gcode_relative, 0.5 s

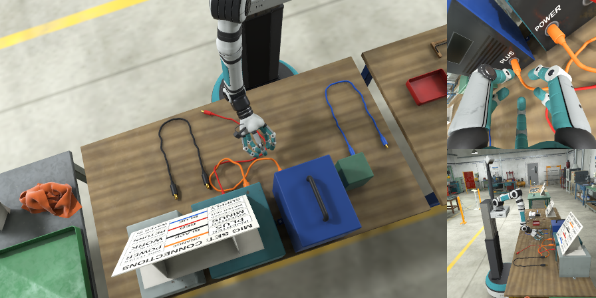R 588 -197 141, 82 14 -56, -58 12 -81, 50, tips 0 -33 146, 31 -10 147, 19 26 147, -19 27 147, -31 -10 146. Base. Camera 1017 -365 1490, -34 2 -94, 33 94 -10

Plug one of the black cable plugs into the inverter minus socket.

G91 G1 X-7.7 Y-86.1 Z-3.8 A-14.8 B13.0 C19.1 S54.0
